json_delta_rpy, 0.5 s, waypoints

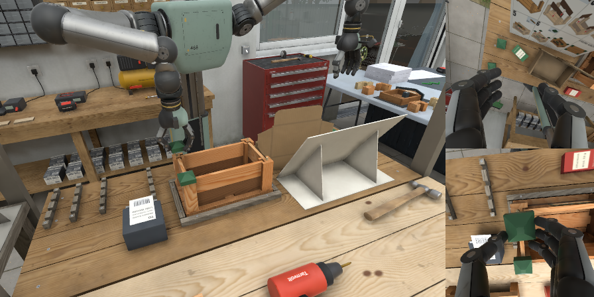R 389 -298 1075, -11 3 -99, 27 96 0, 45, tips 0 -29 145, 23 32 147, 0 34 147, -23 22 145. L 541 383 1230, 0 0 -100, 0 -100 0, 64, tips 0 42 145, 23 -40 147, 0 -40 147, -23 -40 147. Base. Camera 1096 -586 1498, -71 48 -51, 58 81 -4

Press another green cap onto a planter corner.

{"right": {"position": {"x": -5.9, "y": -0.5, "z": -1.6}, "rotation": {"roll": 0.0, "pitch": 0.5, "yaw": 0.3}, "grip": 0.23, "thumb": {"thumb_x": 0.0, "thumb_y": 13.0, "thumb_z": -3.1}, "index": {"index_x": 0.0, "index_y": -10.6, "index_z": -1.9}, "middle": {"middle_x": 0.0, "middle_y": -12.6, "middle_z": -2.2}, "ring": {"ring_x": 0.0, "ring_y": -0.1, "ring_z": -0.1}}, "left": {"position": {"x": 0.1, "y": -0.2, "z": 0.0}, "thumb": {"thumb_x": 0.0, "thumb_y": -0.4, "thumb_z": 0.0}, "index": {"index_x": 0.0, "index_y": -0.4, "index_z": 0.0}, "middle": {"middle_x": 0.0, "middle_y": -0.4, "middle_z": 0.0}, "ring": {"ring_x": 0.0, "ring_y": -0.4, "ring_z": 0.0}}}
